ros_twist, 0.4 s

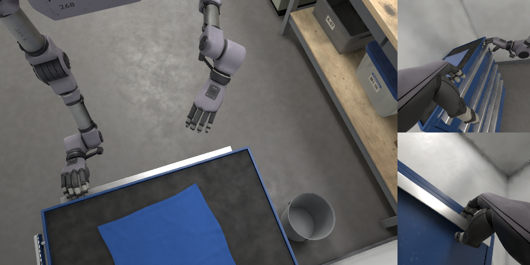R 399 -216 97, 97 1 -22, 22 0 97, 36, tips 15 23 124, 23 73 125, 5 74 125, -13 72 121, -33 70 109. L 280 203 206, 8 -23 -97, -71 68 -21, 88, tips 15 5 125, 25 -98 126, 5 -98 125, -15 -99 122, -38 -96 106. Base. Camera 755 48 1188, -38 13 -91, 30 95 1

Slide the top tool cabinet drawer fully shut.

right_twist: {linear: {x: -0.043, y: 0.000, z: 0.000}, angular: {x: 0.00, y: 0.00, z: 0.00}}
right_gripper: {position: 0.049}
right_thumb: {thumb_x: 0.000, thumb_y: -0.018, thumb_z: 0.003}
right_index: {index_x: 0.002, index_y: 0.010, index_z: 0.003}
right_middle: {middle_x: 0.000, middle_y: 0.009, middle_z: 0.002}
right_ring: {ring_x: -0.002, ring_y: 0.017, ring_z: 0.000}
right_little: {little_x: -0.005, little_y: 0.024, little_z: 0.000}
left_twist: {linear: {x: 0.000, y: 0.000, z: 0.000}, angular: {x: 0.00, y: 0.00, z: 0.00}}
left_gripper: {position: 0.088}
left_thumb: {thumb_x: 0.000, thumb_y: 0.000, thumb_z: 0.000}
left_index: {index_x: 0.000, index_y: 0.000, index_z: 0.000}
left_middle: {middle_x: 0.000, middle_y: 0.000, middle_z: 0.000}
left_ring: {ring_x: 0.000, ring_y: 0.000, ring_z: 0.000}
left_little: {little_x: 0.000, little_y: 0.000, little_z: 0.000}
cmd_vel: {linear: {x: 0.000, y: 0.000}, angular: {z: 0.000}}
